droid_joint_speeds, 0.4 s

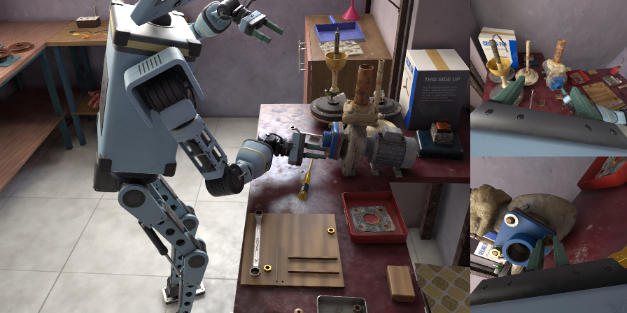R joints 38 11 -54 83 -59 -72 -50, 568 -147 833, 91 -38 -15, -39 -68 -62, 18. L joints 65 55 -28 130 -110 57 14, 491 167 1180, 64 -67 -39, -72 -69 0, 90. Torso joints 473. Base. Camera -50 -1456 1773, 18 82 -55, 97 -25 -6

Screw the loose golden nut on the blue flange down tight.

[-0.19, -0.16, 0.33, 0.01, -0.22, 0.24, 1.84, 0.88, 0.00, 0.00, 0.00, 0.00, 0.00, 0.00, 0.00, 0.18, 0.000, 0.000, 0.000, 0.000]
